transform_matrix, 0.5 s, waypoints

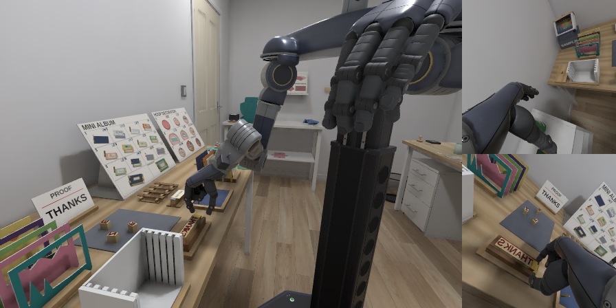R 412 -136 65, 0 0 -100, 70 -72 0, 19, tips 16 23 124, 15 71 126, 6 43 74, -10 40 66, -22 39 59. L 395 263 360, 0 0 -100, -100 0 0, 96, tips 15 12 123, 21 -106 124, 4 -106 125, -13 -107 122, -28 -104 102. Base. Camera 666 400 384, -53 -81 -26, -84 55 2
right matrix: 0.716 0.698 -0.003 0.412 0.698 -0.716 0.002 -0.136 -0.001 -0.003 -1.000 0.065; gripper: 0.019; thumb: 0.016 0.023 0.124; index: 0.015 0.071 0.126; middle: 0.006 0.043 0.074; ring: -0.010 0.040 0.066; little: -0.022 0.039 0.059
left matrix: 0.001 -1.000 -0.003 0.395 -1.000 -0.001 -0.002 0.263 0.002 0.003 -1.000 0.360; gripper: 0.096; thumb: 0.015 0.012 0.123; index: 0.021 -0.106 0.124; middle: 0.004 -0.106 0.125; ring: -0.013 -0.107 0.122; little: -0.028 -0.104 0.102
base: 0.000 0.000 0.000

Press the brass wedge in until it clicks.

right matrix: 0.717 0.698 -0.006 0.419 0.698 -0.717 0.003 -0.144 -0.002 -0.006 -1.000 0.050; thumb: 0.015 0.023 0.124; little: -0.021 0.039 0.059
left matrix: 0.000 -1.000 -0.005 0.395 -1.000 0.000 -0.002 0.262 0.002 0.005 -1.000 0.359
